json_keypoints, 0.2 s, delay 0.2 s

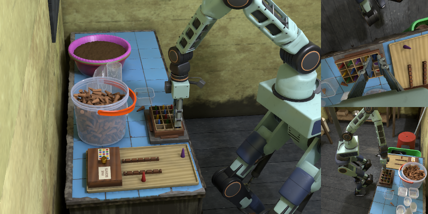R 349 -249 79, 0 0 -100, 36 93 0, 20. Base. Camera 1174 1014 1109, -43 -72 -54, -87 49 3
{"arm": {"points": [349.7, -249.5, 199.3, 342.1, -267.8, 79.3, 356.7, -230.4, 79.3]}, "base": [0.0, 0.0, 0.000]}

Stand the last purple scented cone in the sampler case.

{"arm": {"points": [370.6, -195.7, 208.1, 362.8, -213.8, 88.0, 377.4, -176.4, 88.2]}, "base": [-0.1, 0.1, 0.000]}
